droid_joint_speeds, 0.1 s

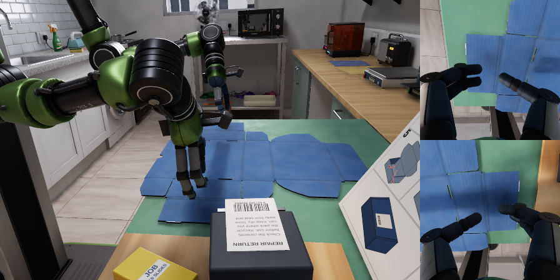R joints 11 11 93 44 -100 85, 562 -230 58, 16 5 -99, 0 -100 -5, 37, tips 0 -22 129, 12 21 131, -12 42 145. L joints 7 12 91 44 -98 87, 573 196 57, 16 -5 -99, -2 -100 5, 26, tips 0 22 129, 12 -21 131, -12 -21 131. Torso joints 650. Base. Camera 656 -733 351, -13 91 -38, 99 12 -5

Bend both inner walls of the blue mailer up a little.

[0.13, 0.01, -0.05, 0.05, -0.01, -0.10, 0.75, 0.000, 0.000, 0.000, 0.000, 0.000, 0.000, 0.000, -0.038, -0.034, 0.13, 0.06, -0.13, 0.07, -0.04, -0.15, 0.80, 0.000, 0.000, 0.000, 0.000, 0.000, 0.000, 0.000, 0.000, 0.000, 0.000, 0.000, 0.000, 0.00]
